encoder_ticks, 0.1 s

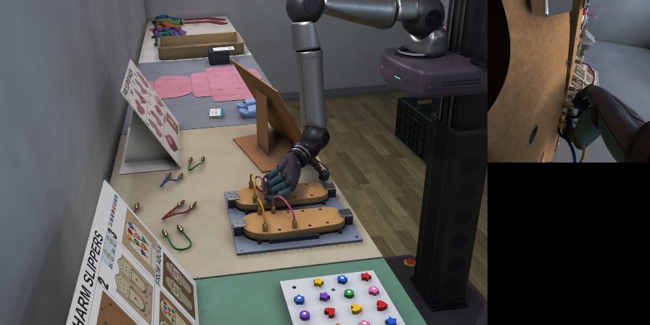R joints -6 81 12 100 -30 -65 -77, 563 231 44, 87 5 -50, 0 99 10, 0, tips 14 36 105, 19 56 108, 7 46 62, -10 43 56, -22 42 51. Torso joints 824. Base. Camera 737 1402 689, -10 -90 -42, -99 13 -4
1979,2974,2182,3181,1702,1310,1169,0,14,36,105,19,56,108,7,46,62,-10,43,56,-22,42,51,824,0,0,2048

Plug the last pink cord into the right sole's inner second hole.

1981,2961,2183,3191,1702,1318,1174,0,20,52,97,22,40,98,7,46,62,-11,43,56,-22,42,51,824,0,0,2048
